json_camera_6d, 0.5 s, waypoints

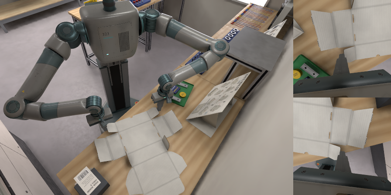R -251 188 979, 0 60 80, -91 33 -25, 0. L 83 77 1084, -8 62 78, -91 28 -32, 0. Base. Camera 954, 4 -61 -79
{"right": {"position": [-0.251, 0.188, 0.979], "rotation": [0.413, 0.730, -0.545, -0.911, 0.332, -0.246], "gripper": 0.000}, "left": {"position": [0.083, 0.077, 1.084], "rotation": [0.415, 0.732, -0.540, -0.906, 0.277, -0.320], "gripper": 0.000}, "base": [0.000, 0.000, 0.000]}

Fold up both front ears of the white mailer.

{"right": {"position": [-0.194, 0.169, 0.996], "rotation": [0.417, 0.729, -0.542, -0.867, 0.498, 0.003], "gripper": 0.001}, "left": {"position": [0.026, 0.096, 1.064], "rotation": [0.415, 0.730, -0.544, -0.839, 0.074, -0.540], "gripper": 0.001}, "base": [0.000, 0.000, 0.000]}
